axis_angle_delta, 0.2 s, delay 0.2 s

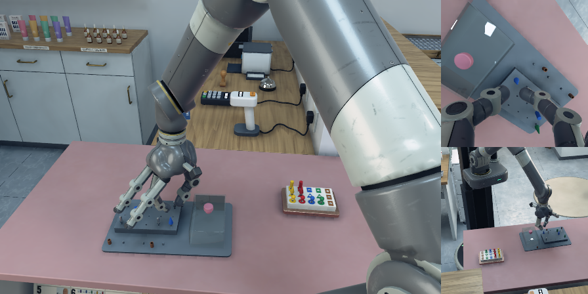R 596 200 102, -3 6 -100, -37 92 7, 13, tips 0 -19 176, 30 124 157, 0 17 178, -30 125 157. Base. Camera -74 253 697, 81 -21 -55, -24 -97 1

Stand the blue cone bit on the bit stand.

position: -0.1 1.0 -2.0; rotation: 0.89 -0.40 0.24 0.3; gripper: 1.3; thumb: 0.0 0.0 0.0; index: 0.0 0.0 0.0; middle: 0.0 0.0 0.0; ring: 0.0 -0.1 0.0
